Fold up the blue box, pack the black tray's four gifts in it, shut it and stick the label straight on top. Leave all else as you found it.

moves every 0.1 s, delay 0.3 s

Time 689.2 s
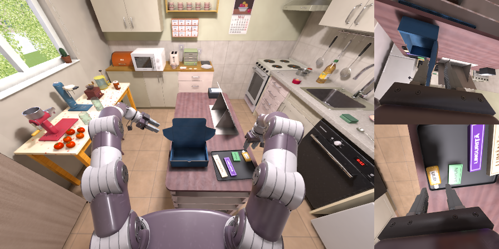C544 R604668368499600499401499489044e578573316 L459641388573568506492500600040e434577323

R492498499500502499500
R482497499500504499500
R473496499500506500500
R469495499500508500500
R471495499500507500500
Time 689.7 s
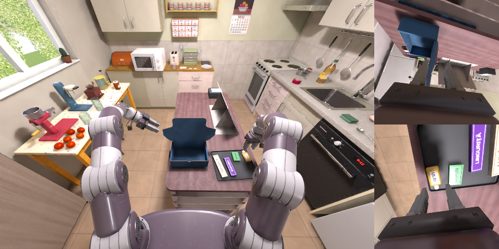C544 R603669368500600499400500490044e577573316 L459641388573568506492500600040e434577323

R477497499500506501500
R487502499
R496506499
hold
R501501499
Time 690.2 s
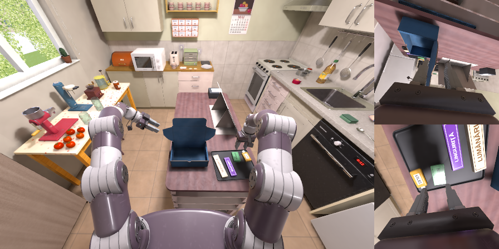C544 R589667369500600500400500502044e570569315 L459641388573568506492500600040e435577323

hold
hold
R508498499501498499500
R517497499501496499500
R526496499501494500500
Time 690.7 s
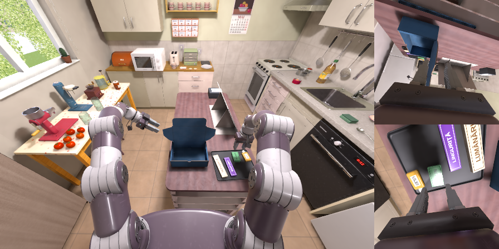C544 R588669369500600499400500503044e569570316 L459641388573568506492500600040e434577323

R531495499501493500500
R529495499501493499500
R522497499501494499500
R512501499
R503505499
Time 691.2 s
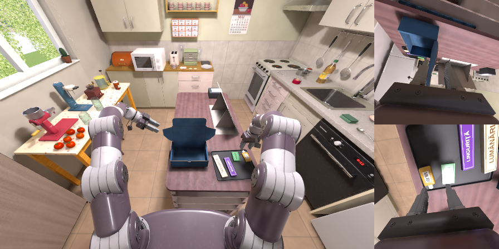C544 R600667369500600501400500493044e574571315 L459641388573568506492500600040e434577323

R500504499
hold
hold
hold
R492498499500502500500
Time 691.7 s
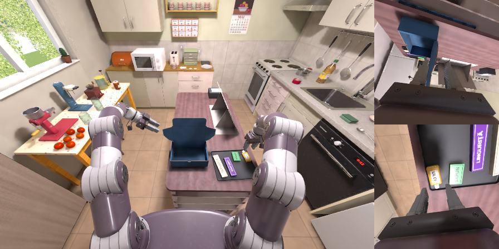C544 R604669369501600501401501489044e578573315 L459641388573568506492500600040e434577323

R482497499500504500500
R473496499499506500500
R469495499499507501500
R471495499499507501500
R477497499499506501500
R487502499
